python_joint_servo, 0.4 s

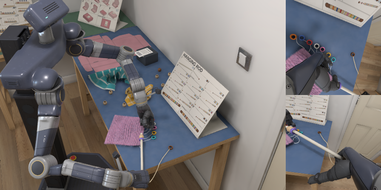R joints 88 43 -80 80 83 -64 -28, 463 -341 778, -4 42 -91, 97 23 6, 36, tips 60 -13 115, 21 42 62, 5 33 87, -10 37 59, -15 24 69. L joints 20 64 -90 88 60 -61 149, 488 -94 846, 6 -87 -48, -32 -48 82, 19, tips 16 -23 107, 17 -71 108, 6 -44 74, -10 -41 66, -22 -39 59. Torso joints 542. Base. Camera 560 -1169 1953, -7 77 -63, 100 7 -2
right.servo_j([1.540, 0.754, -1.391, 1.396, 1.442, -1.112, -0.495])
right.gripper.move(0.036)
right.move_thumb(0.060, -0.013, 0.115)
right.move_index(0.021, 0.042, 0.062)
right.move_middle(0.005, 0.033, 0.087)
right.move_ring(-0.010, 0.037, 0.059)
right.move_little(-0.015, 0.024, 0.069)
left.servo_j([0.343, 1.124, -1.573, 1.528, 1.042, -1.058, 2.607])
left.gripper.move(0.019)
left.move_thumb(0.016, -0.023, 0.107)
left.move_index(0.017, -0.071, 0.108)
left.move_middle(0.006, -0.044, 0.074)
left.move_ring(-0.010, -0.041, 0.066)
left.move_little(-0.022, -0.039, 0.059)
torso.move(0.542)
base.move(0.000, 0.000, 0.000)

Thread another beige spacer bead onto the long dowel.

right.servo_j([1.540, 0.754, -1.391, 1.396, 1.443, -1.113, -0.496])
right.move_thumb(0.060, -0.013, 0.116)
right.move_middle(0.005, 0.033, 0.088)
right.move_ring(-0.011, 0.040, 0.057)
right.move_little(-0.013, 0.024, 0.068)
left.servo_j([0.149, 1.276, -1.597, 1.383, 1.097, -1.271, 2.575])
left.move_thumb(0.016, -0.023, 0.106)
left.move_index(0.016, -0.071, 0.108)
left.move_ring(-0.010, -0.041, 0.065)
